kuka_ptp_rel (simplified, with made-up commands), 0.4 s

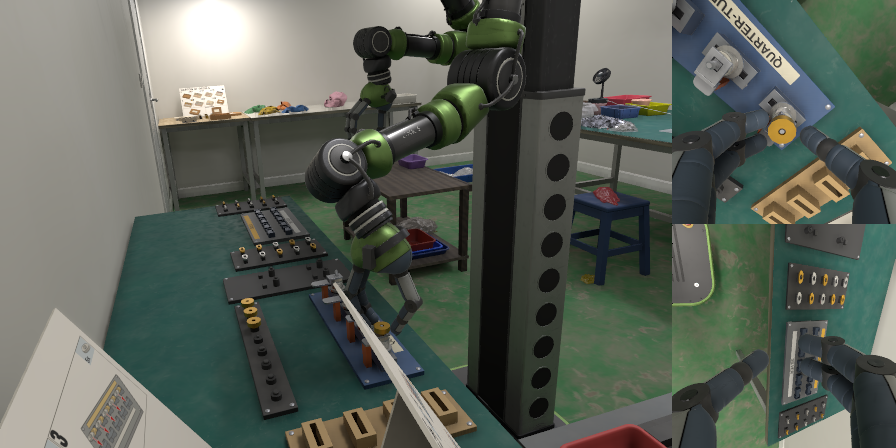R joints -9 -46 143 0 -108 2, 224 -198 248, 47 7 -88, 87 12 48, 26, tips 0 -22 145, 12 21 147, -12 21 147. L joints 16 8 71 -36 -95 -66, 439 392 71, 1 -1 -100, -62 79 -1, 27, tips 0 23 145, 12 -21 147, -12 -22 146. Torso joints 830. Base. Camera 706 1007 450, -30 -90 -31, -94 33 -6

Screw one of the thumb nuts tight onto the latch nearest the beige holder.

R: GRIP(25.5)
L: GRIP(14.7)
L: SET_thumb({thumb_x 0.0, thumb_y -5.3, thumb_z 0.0})
L: SET_index({index_x 0.0, index_y 3.0, index_z 0.0})
L: SET_middle({middle_x 0.0, middle_y 6.4, middle_z 0.0})
